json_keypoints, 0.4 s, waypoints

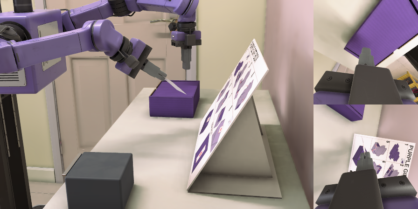R 525 -256 957, 71 39 -59, 52 28 81, 0. L 600 45 921, 0 0 -100, -92 -39 0, 0. Base. Camera 591 -1302 1198, -7 95 -30, 100 7 -3
{"right": {"points": [440.0, -302.1, 1027.7, 519.9, -258.4, 949.0, 530.4, -252.7, 965.3]}, "left": {"points": [599.9, 45.1, 1041.4, 590.7, 41.0, 921.4, 609.2, 48.7, 921.4]}, "base": [0.0, 0.0, 0.000]}

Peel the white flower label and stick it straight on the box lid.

{"right": {"points": [437.5, -170.4, 1013.2, 528.4, -146.4, 937.9, 539.2, -143.5, 954.5]}, "left": {"points": [600.0, 45.4, 1041.3, 590.7, 41.1, 921.3, 609.3, 48.9, 921.2]}}
